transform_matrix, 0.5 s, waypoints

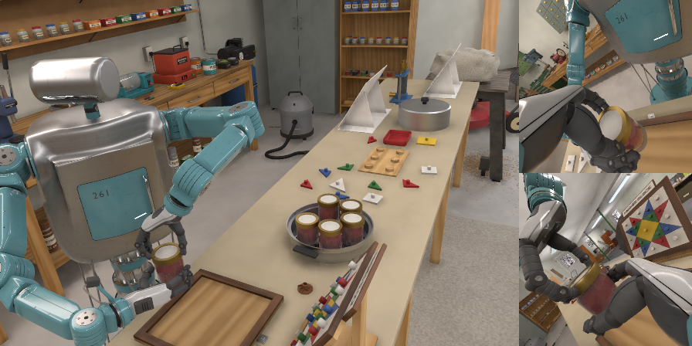R 457 35 169, -77 64 -8, 64 77 1, 80, tips 15 -1 124, 24 94 125, 6 94 125. L 454 38 226, 2 2 -100, 53 85 2, 66, tips 15 -5 124, 24 -86 126, 6 -86 125. Base. Camera 1300 -135 818, -79 42 -44, 50 86 -8
right matrix: -0.068 0.639 -0.766 0.457 0.048 0.769 0.638 0.035 0.997 0.006 -0.083 0.169; gripper: 0.080; thumb: 0.015 -0.001 0.124; index: 0.024 0.094 0.125; middle: 0.006 0.094 0.125
left matrix: -0.849 0.529 0.017 0.454 0.529 0.849 0.015 0.038 -0.006 0.022 -1.000 0.226; gripper: 0.066; thumb: 0.015 -0.005 0.124; index: 0.024 -0.086 0.126; middle: 0.006 -0.086 0.125
base: 0.000 0.000 0.000

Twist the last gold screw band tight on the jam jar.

right matrix: -0.070 0.644 -0.762 0.456 0.047 0.765 0.643 0.034 0.996 0.009 -0.084 0.169; gripper: 0.081; middle: 0.006 0.095 0.125
left matrix: -0.985 -0.174 0.010 0.454 -0.174 0.985 0.001 0.038 -0.011 0.000 -1.000 0.230; gripper: 0.051; thumb: 0.019 -0.041 0.118; index: 0.022 -0.068 0.123; middle: 0.005 -0.068 0.121
